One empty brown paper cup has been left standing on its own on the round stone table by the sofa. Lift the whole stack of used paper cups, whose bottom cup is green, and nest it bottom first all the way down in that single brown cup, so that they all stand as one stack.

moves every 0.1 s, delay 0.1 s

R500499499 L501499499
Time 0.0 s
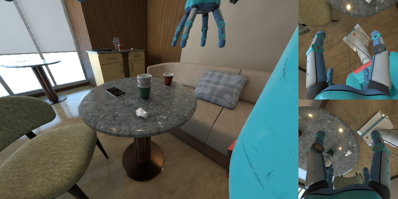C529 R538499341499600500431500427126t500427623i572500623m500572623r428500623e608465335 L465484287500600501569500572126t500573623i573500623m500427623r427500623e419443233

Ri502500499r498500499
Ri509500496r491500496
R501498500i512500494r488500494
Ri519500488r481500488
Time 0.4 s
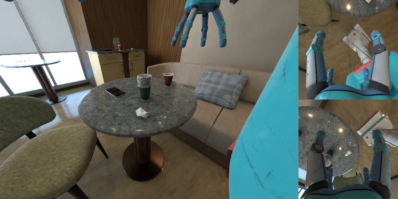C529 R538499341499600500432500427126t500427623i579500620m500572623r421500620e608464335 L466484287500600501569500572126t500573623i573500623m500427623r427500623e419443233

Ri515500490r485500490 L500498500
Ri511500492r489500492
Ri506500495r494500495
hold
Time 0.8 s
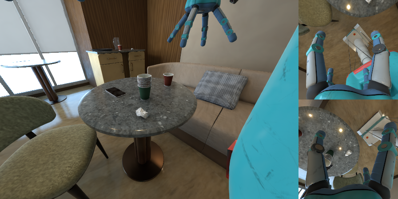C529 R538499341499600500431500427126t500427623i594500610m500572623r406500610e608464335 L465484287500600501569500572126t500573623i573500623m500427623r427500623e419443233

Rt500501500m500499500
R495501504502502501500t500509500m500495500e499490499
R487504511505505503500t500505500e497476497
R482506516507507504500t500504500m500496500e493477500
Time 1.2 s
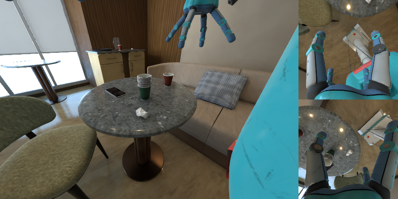C529 R535500343497600503429501430121t500434624i596500609m500568624r404500609e608459334 L465484287500600501569500572126t500573623i573500623m500427623r427500623e419443233

R480507519508508505500t500503500m500496500e489498508
R478507521508509505500m500496500e485518516
R473510524509510506500
R467513527511511506500t500502501m500494501
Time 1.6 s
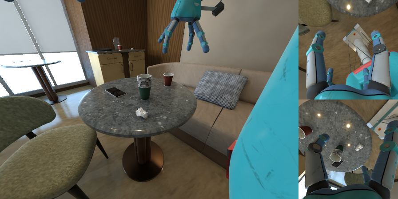C529 R525504353491598516420503440113t500437624i596500609m500563624r404500609e601464340 L465484287500600501569500572126t500573623i573500623m500427623r427500623e419443233

R465515530512512507500t500498500m500501500 L500499499
R465517531512513507500t500503501m500494501
R466519530512513507500t500499499m500502499
R467521529512512507500t500504500m500495500
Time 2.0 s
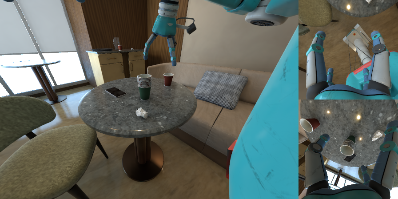C529 R509512366486593534410503457109t500438624i596500609m500560624r404500609e587479347 L465484287500600501569500572126t500573623i573500623m500427623r427500623e419443233

R471521526511511506500t500500499m500503499e473531506
R476521522509509505500
R483517515505506503500
R490511509t500499500
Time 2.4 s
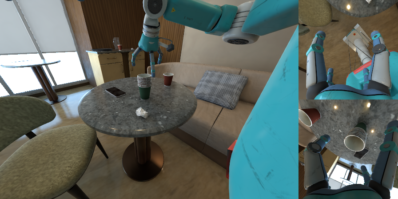C529 R498521376486587547405500470111t500438623i596500609m500562623r404500609e577489349 L465484287500600501569500572126t500573623i573500623m500427623r427500623e419442233

R495506505501500501500
R498503502
hold
hold
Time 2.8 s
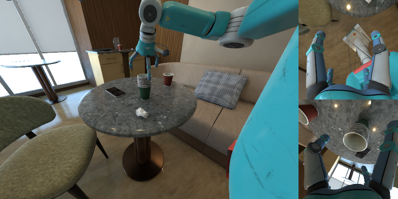C529 R496523378485587548405500470112t500437623i596500609m500563623r404500609e575491349 L465484287500600501569500572126t500573623i573500623m500427623r427500623e419443233

hold
hold
hold
R501497499
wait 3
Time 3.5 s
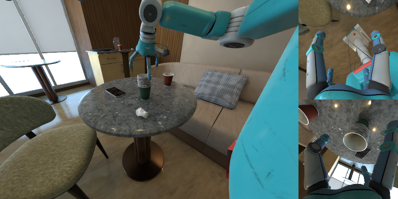C529 R496523378485587548405500470112t500437623i596500609m500563623r404500609e576490349 L465484287500600501569500572126t500573623i573500623m500427623r427500623e419443233

R501507499t500507500m500495500
R501516499t500508500m500496500
R501525498t500505500i498500502m500493501r502500502
R500529498t500499500i501500500m500497500r499500500
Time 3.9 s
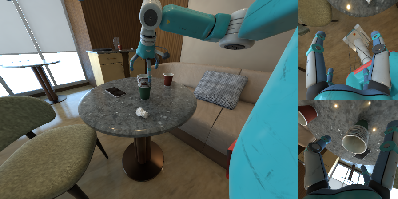C530 R496525376486587548404500472102t500444623i596500609m500559623r404500609e575491345 L463481286500600501570500571126t500573623i573500623m500427623r427500623e416440233

R500532499t500500499m500496500
R501533499t500501500m500497500
R501528499t500503500m500496500
R500522499t500504500
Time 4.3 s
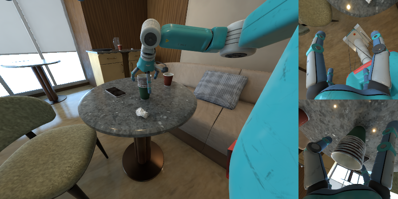C529 R496542377485587548405500470097t500444623i595500609m500555624r405500609e577500346 L465484287500600501569500572126t500573623i573500623m500427623r427500623e419443233

R500514499t500501500i501500499m500500499r499500499
R501508499t500503500i500500499m500494500r500500499
R501503499t500501500i501500499m500499500r499500499
Rt500502500m500495500
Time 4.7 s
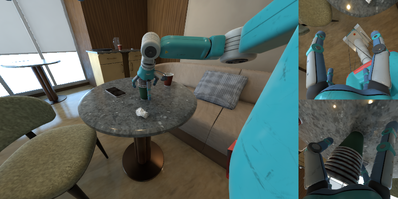C529 R496548377485587548405500470090t500447623i594500611m500551623r406500611e577503345 L465484287500600501569500572126t500573623i573500623m500427623r427500623e419443233

Rm500501500
Ri503500497r497500497
Rt500503500i502500498m500496500r498500498
Rt500511500m500488500
Rt500511500
Rt500509500m500490500
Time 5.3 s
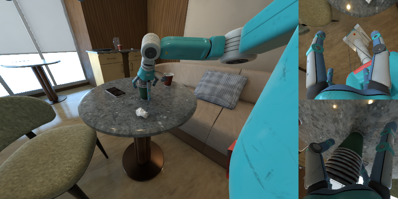C529 R496548377485587548405500470076t500455623i594500611m500544623r406500611e577503345 L465484287500600501569500572126t500573623i573500623m500427623r427500623e419443233

R501499500m500495500
Rt500500499m500499500
Rt500504499i502500498m500494499r498500498
Rt500506499i499500501m500491498r501500501
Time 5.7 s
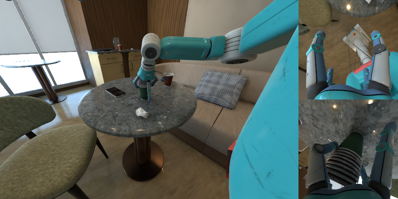C529 R496548377485587548405500470066t500459623i593500611m500539623r407500611e577503345 L465484287500600501569500572126t500573623i573500623m500427623r427500623e419443233

Ri497500503m500491498r503500503
Rt500506499i496500503m500490498r504500503
Ri496500503r504500503
Rt500506499i496500503r504500503
Ri496500503r504500503
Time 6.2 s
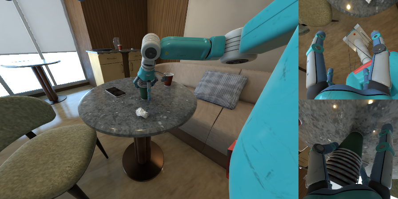C529 R496549377485587548405500470063t500461623i589500615m500537623r411500615e577503345 L465484287500600501569500572126t500573623i573500623m500427623r427500623e419443233

R500497499
R500489499i499500501r501500501
R500479500
R501467502
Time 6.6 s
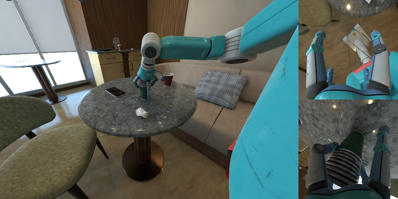C529 R496546377485587548405500470062t500461623i586500617m500537623r413500616e577501345 L465484287500600501569500572126t500573623i573500623m500427623r427500623e419443233

R503458504e501477507
R510455511
R518456521
R525466530
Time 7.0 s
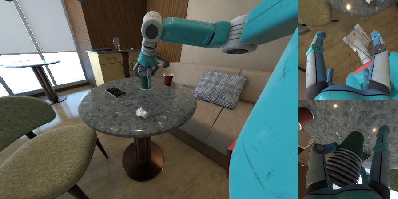C529 R499529381485587548405500470062t500461623i586500617m500537623r413500616e580491348 L465484287500600501569500572126t500573623i573500623m500427623r427500623e419443233

R530476537
R533487541500500499500
R534493541
R535497541
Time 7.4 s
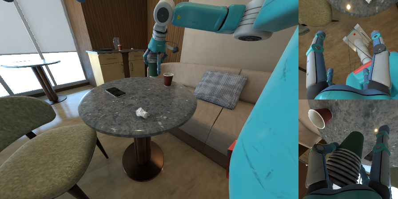C529 R512520398485587548405500470062t500461623i586500617m500537623r413500616e588484346 L465484287500600501569500572126t500573623i573500623m500427623r427500623e419443233

R535498542
R535499542
R533499541
R530502536
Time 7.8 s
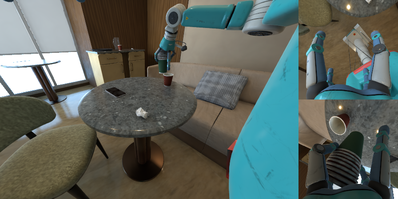C529 R526520417485587548405500470062t500461623i586500617m500537623r413500616e590482346 L465484287500600501569500572126t500573623i573500623m500427623r427500623e419443233

R525505530
R517506521
R510505512
R506503506
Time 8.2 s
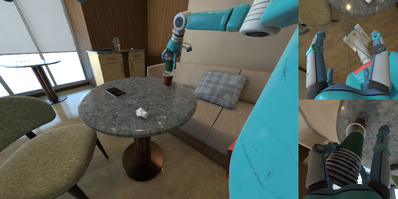C529 R535523429485587548405500470062t500461623i586500617m500537623r413500616e588483346 L465484287500600501569500572126t500573623i573500623m500427623r427500623e419443233

R504500502
R502499500
hold
hold
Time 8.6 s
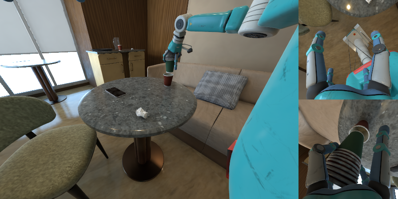C529 R537524430485586548405500470062t500461623i586500617m500537623r413500616e588483346 L465484287500600501569500572126t500573623i573500623m500427623r427500623e419443233

hold
R498503500
R496508500
R496513500
R497517500
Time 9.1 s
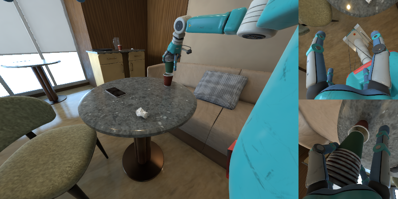C529 R535526430485586548405500470062t500461623i586500617m500537623r413500616e587485347 L465484287500600501569500572126t500573623i573500623m500427623r427500623e419443233

R499521499
R501524498
R502523499
R502521499
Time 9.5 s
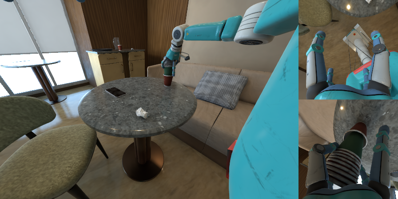C529 R535536430485586548405500470062t500461623i586500617m500537623r413500616e586490346 L465484287500600501569500572126t500573623i573500623m500427623r427500623e419443233

R501516499
R501511499
R501508499
R500504499
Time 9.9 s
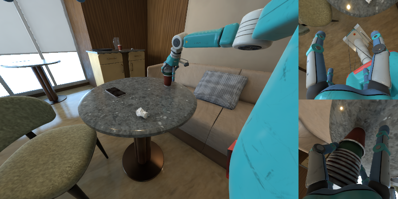C529 R535544430485586548405500470062t500461623i586500617m500537623r413500616e586493345 L465484287500600501569500572126t500573623i573500623m500427623r427500623e419443233

hold
hold
R501498500
hold
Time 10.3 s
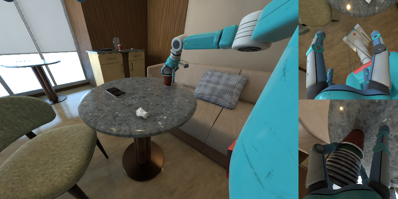C529 R535545430485586548405500470062t500461623i586500617m500537623r413500616e586493345 L465484287500600501569500572126t500573623i573500623m500427623r427500623e419443233

hold
R500500499t500504500m500494499r499500499
R500502499t500501500m500498500r501500500
R501502499t500499500m500501500r501500500
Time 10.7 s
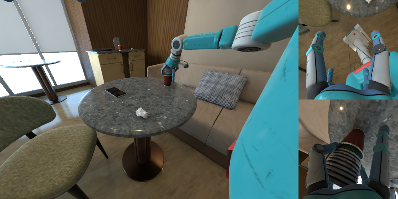C529 R535545430485586548405500470063t500461623i586500617m500537623r414500617e585493345 L465484287500600501569500572126t500573623i573500623m500427623r427500623e419443233

R501503499t500498500m500502500r499500499
Rt500497500m500503500r499500499
Rt500496500m500504500
Rt500495500i505500496m500506500r496500497
